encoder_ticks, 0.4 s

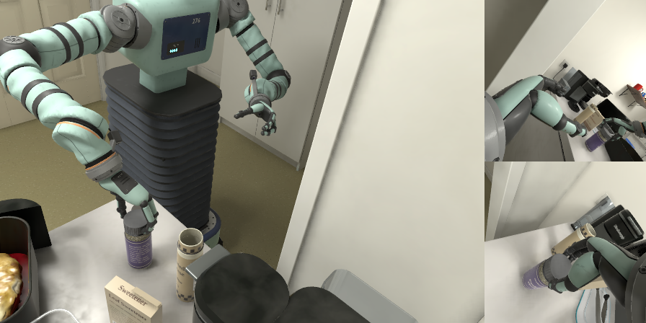R joints 50 87 -47 78 120 -57 -3, 547 -496 980, 0 0 -100, 96 29 1, 46, tips 12 8 105, 18 68 105, 2 66 105. L joints 47 23 -50 106 3 -33 149, 499 -117 1046, 9 -100 0, -100 -9 1, 74, tips 13 4 104, 18 -83 105, 3 -82 105. Torso joints 252. Camera 999 -772 1526, -49 64 -59, 73 68 12
2617,3043,1518,2933,3414,1399,2009,46,12,8,105,18,68,105,2,66,105,2585,2314,1483,3256,2077,1668,3748,74,13,4,104,18,-83,105,3,-82,105,252

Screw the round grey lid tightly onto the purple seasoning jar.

2616,3044,1518,2934,3413,1399,2010,65,12,-1,105,18,79,105,2,79,105,2585,2315,1483,3257,2078,1667,3748,74,13,4,105,18,-82,105,3,-82,105,252
